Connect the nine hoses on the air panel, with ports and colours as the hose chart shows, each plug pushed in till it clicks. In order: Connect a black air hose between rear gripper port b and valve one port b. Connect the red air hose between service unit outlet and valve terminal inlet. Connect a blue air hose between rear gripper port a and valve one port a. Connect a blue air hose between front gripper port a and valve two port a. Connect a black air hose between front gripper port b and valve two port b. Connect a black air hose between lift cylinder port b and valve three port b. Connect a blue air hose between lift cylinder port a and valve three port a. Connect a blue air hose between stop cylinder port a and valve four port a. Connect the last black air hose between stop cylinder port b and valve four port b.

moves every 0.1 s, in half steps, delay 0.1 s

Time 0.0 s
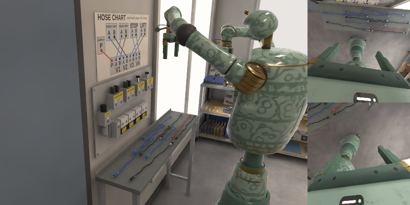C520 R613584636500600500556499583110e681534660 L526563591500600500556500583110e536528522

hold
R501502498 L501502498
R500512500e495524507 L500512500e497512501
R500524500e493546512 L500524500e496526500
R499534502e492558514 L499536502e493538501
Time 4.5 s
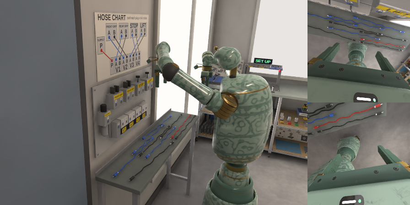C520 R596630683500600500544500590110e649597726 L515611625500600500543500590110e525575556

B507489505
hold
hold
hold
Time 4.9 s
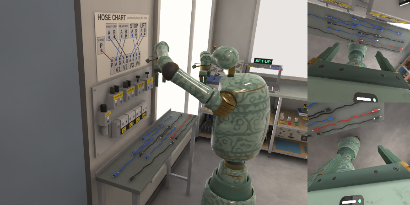C520 R594630686500600500543500590110e647597730 L514611627501600500542500591110e525575559

hold
hold
R497502503500502500500 L506506502502504501500
R492504503502504501500 L514512504505510504500
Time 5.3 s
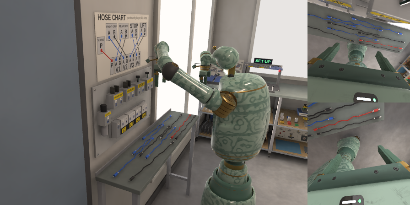C520 R594630686500600500543500590110e647597730 L515611627500600500542500591110e525575559

R484508506504508502500 L521524507510518507500
R477510512504512500500 L528534510513526510500
R475512513504512500500 L532538512517530512500
R475514513504512500500 L536540513517530512500
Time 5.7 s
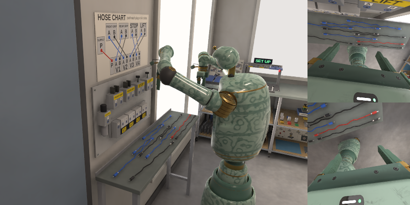C520 R590632688501600503549497587110e645597730 L520617629495600508556496583110e521580556

R477514514506512502500 L538542514518530510500
R479516513506512502500 L538542514518532510500
R482516512506512502500 L538544514517532512500
R484514513506512502500 L536544513517530512500e483566495
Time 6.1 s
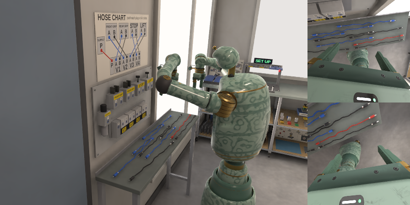C520 R586636691500600506557495582110e642597730 L528626632490597523575492566110e517591553

R484514513506512502500 L536542511518530510500
R484516513504512500500 L536542511518532510500
R486516512506512501500 L536540511518532510500
R486516512506512502500 L537538509518532510500
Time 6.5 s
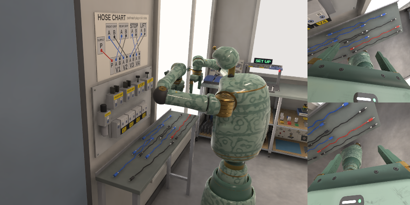C520 R582639694501599510564492576110e639598730 L535636635489592538589492546110e514605552

R488516512506512502500 L535536509518530510500
R488518512506512502500 L533536510518532510500
R488518512506512502500 L530534511516532509500
R489516510506512502500 L530534511516532509500
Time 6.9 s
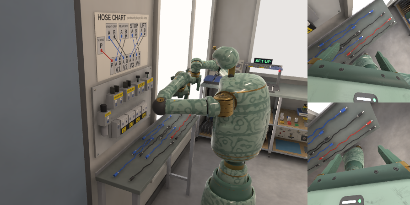C520 R579643696500599514571490570110e637599730 L543644637494586551597494522110e513619550

R491516511506512502500 L531530509516532509500e514574493
R491516511507512503500 L529528508516532509500
R493518510507510503500 L529526508514534508500
R493518510506510501460 L527526507512534507460
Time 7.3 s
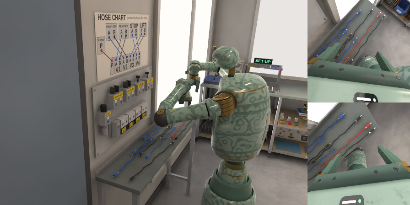C520 R577647699500598519577488562110e636601730 L549651640502579561600500497110e516635548

R493516512506512501460 L525526507512534507460
R493516512506512502460 L525524507512534507460
R493516510506510502460 L524522504511536505460
R493516510506510502460 L523520503509536504460
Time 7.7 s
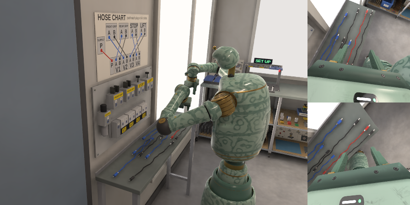C520 R575651702501597523582486555055e634602730 L555656641515574566596507471049e520646546

R493516510506512502480 L521520502509536504486
R493518510507512503500 L521520502507536505500
R493518510506510502500 L517518501507536505500e514524502
R493516510506510502500 L515516500507536503500
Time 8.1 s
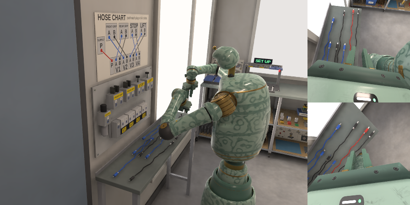C520 R574655704502596528587485547020e632603730 L559661642530571563584512447021e523652544

R493516510506510502500 L513516499507536503500
R496516509506510502500 L512516498505536504500
R496516509506512502500 L510514498503536503500
R493516510506512502500 L506514496503536503500
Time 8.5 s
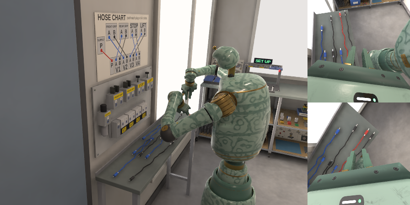C520 R572659706502595531591485539020e631605730 L562664642545569556566516427021e525655545

R493516510506510502500 L502514494505538504500
R495516511506510502500 L500514496504538506500
R495516511507510503500 L498516495501536507500
R493516510507510503500 L496516494499536506500
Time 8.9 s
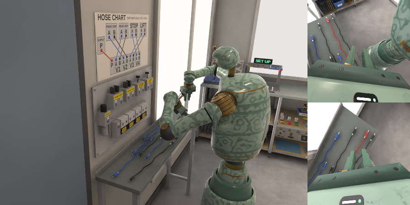C520 R571663709504594535594485531020e629606730 L562668641557570543542520412021e525655549

R493516510506510502500 L493514491500536504500
R496516509506510502500 L491516490501536507500
R496516509506512502500 L491516490501536507500
R496516509506512502500 L489516491499536506500
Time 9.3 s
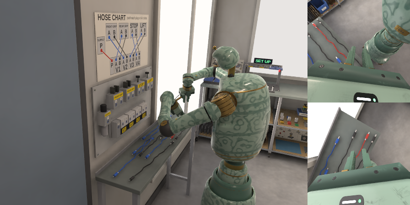C520 R570667711505592539596485523020e627607730 L560671639564572527515522404021e524652554

R495516511506510502500 L488516488499536508500
R495516511506510502500 L486514487499536508500
R494516508506510502500 L486514487499536508500
R494516508506510502500 L486516487499536508500
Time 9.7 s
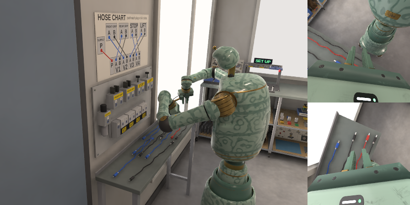C520 R568671714507590543598486513020e624610729 L557675636565576506484522404021e523647562

R496516509506510502500e490498498 L484516487499536508500
R496516509506510502500e488494497 L484514487498538506500
R496516509506510502500e488496497 L484512487498538506500
R495516511506510502500e488498497 L483514488499536506500
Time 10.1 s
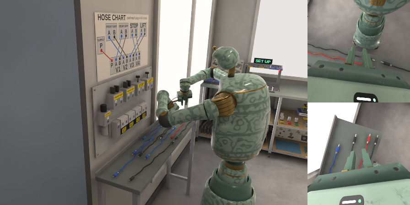C520 R567674716509589546599487506020e622609729 L554678634561578490460520411021e523644567

R496514509506512502500e488500497 L481514488499536506500
R496516509506512502500e483500493 L481514489497536507500
R496518509508510501500e486500496 L480512491497536507500
R498516510507510503500e485502496 L480512491498538506500e503466529
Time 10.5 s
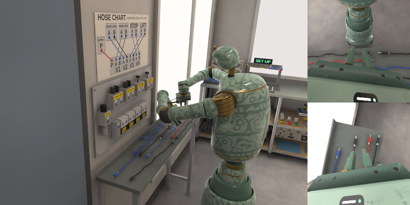C520 R566678718512587549599488497020e619609728 L549681631553580473436516425021e524640573

R496516509506510502500e486502496 L478514491498538506500e501464529
R493514510506510502500e487500494 L477512492498536506500e505466528
R496516509506510502500 L477514492498536506500e508470527
R496516509506510502500 L475512493498536506500e508470527
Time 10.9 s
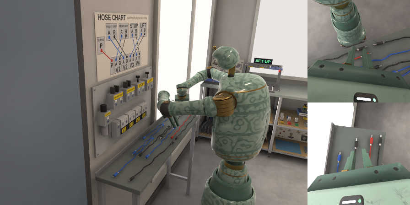C520 R565682720515584552599490489020e616610727 L544684630540581458417513445021e525634580

R498516510506510502500 L474514495498536506500e510474528
R498516510506510502500e485502494 L475514498498538506500e512482527
R497516507507512503500e483498493 L475512498498538506500e515484526
R497514507507512503500e483502493 L472512499497536507500e516490524
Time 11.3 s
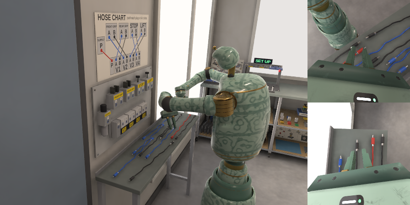C520 R564686723518582554598492480020e613611726 L539688629524581447405509471021e527628586

R497514507506510502500e487506494 L471512501497536507500e515492522
R496516509506510502500 L473512502498536506500e514498519
R498516510506510502500 L472512503498536506500e514506517
R499516508506510502500 L473512506496536505500e516508518
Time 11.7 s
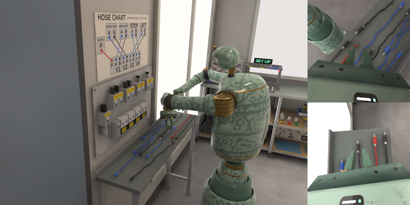C520 R563690725521580557596495471020e609613724 L531691629503581441400504501021e531627592

R497514507506510502500 L473512506496538505500e513506516
R496514509506508502500 L473512508495538507500
R497514507506508502500 L473512508495534507500
R498514506506508502500 L476510509496532505500
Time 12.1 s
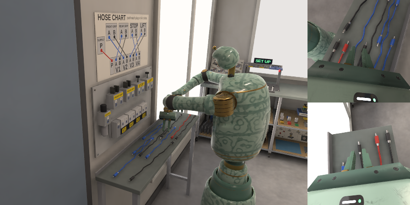C520 R563693727523578558594498465020e607615723 L526693631485578439403501525021e534629595

R499510506504508502500 L482508507498524504500
R500506504 L488504503499516502500
R500500500502502501500e494494498 L495502502499508502500
L500500500
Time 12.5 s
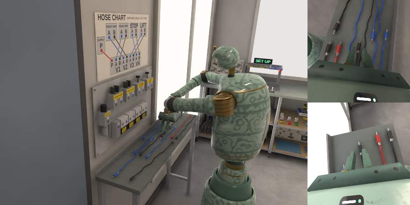C520 R563695728526577559592499461020e606617722 L522695632474577441408500540021e535632595

hold
R500500500
hold
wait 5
L504488500505502498500
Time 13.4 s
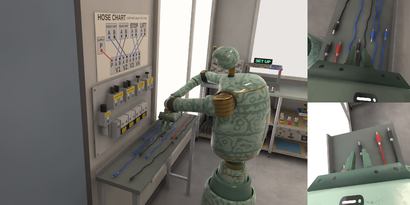C520 R562695728526576559592500461020e605616722 L522695632474576441409500540021e535632595

L511476500512502497500
L520462500523502497500e462458466
L527450498530502496500e454448454
L529444497533502495500
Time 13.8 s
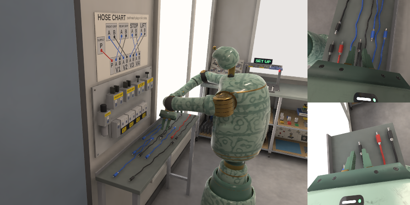C520 R562695728526576559592500461020e605616722 L525690632474582449409497542021e530628591

L531448498535504493500
L531452498536504492500
L534458497536502492500
L534462497535502493500
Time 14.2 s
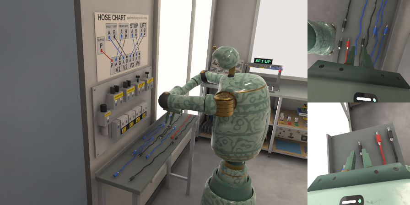C520 R562695728526576559592500461020e605616722 L531679632477594473410490543021e521621578

L533468495535504493500
L534476493535504493500
L534480493537504494500
L534484493537504494500
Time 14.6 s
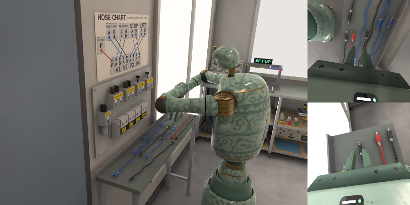C520 R562695728526576559592500461020e605616722 L538672631481598501411482541021e517624566

L534490491535506493500
L533494488534506493500
L529496488531506494500
L522496490524504495500e512550457
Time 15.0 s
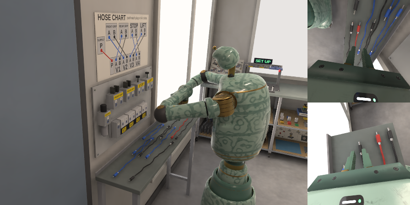C520 R562695728526577559592500461020e605616722 L546670629486595528411475539021e516634554

L514498493515502496500e510536472
L508500497507502499500
hold
L502498501500500500500
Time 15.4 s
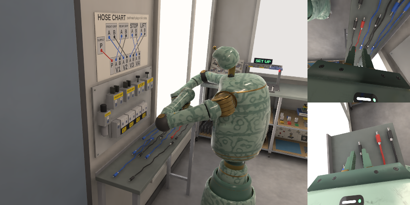C520 R562695728526576559592500461020e605616722 L549669628489591540412473538021e518641548

hold
hold
L499500502502498501500
L499498508504496500500
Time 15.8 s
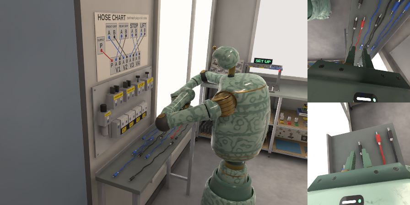C520 R562695728526576559592500461020e605616722 L549669628489591540412473538021e518641548

L498494514509494499500e497492501
L496490524513490499500e495484502
L492486534518486499500e495484507
L491482542522484499500e494484508
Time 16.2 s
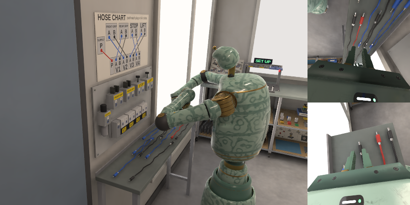C520 R562695728526576559592500461020e605616722 L548668631487588545410471531021e518640548

L491476551527484498500e493480510
L491468557534486497500e494476508
L490462563538488497500e492472508
L493454567543490497500e493470510
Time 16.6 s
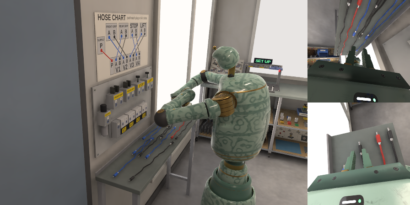C520 R562695728526576559592500461020e605616722 L546663642482578560406468514021e516635551

L498444571546494498500e494468513
L508438569549502497500e495464511
L517432566549510497500e493460510
L529432560548520499500e495460511
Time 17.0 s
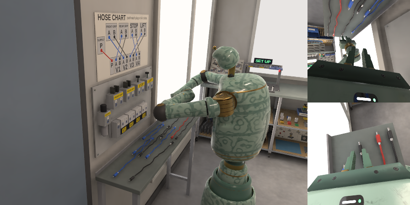C520 R562695728526576559592500461020e605616722 L545652657481555581405468499021e515628554

L545434552545530502500e496458509
L560444539538538503500e498454510
L572456525531546504500e500452511
L581474509522552505500e501452509
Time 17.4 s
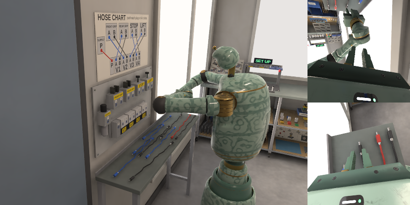C520 R562695728526576559592500461020e605616722 L554639669499526596406466508021e514618557

L588492492507558503500e502448510
L592510474492562499500e507446514
L585530458476558496500e508444512
L568550444459552500500
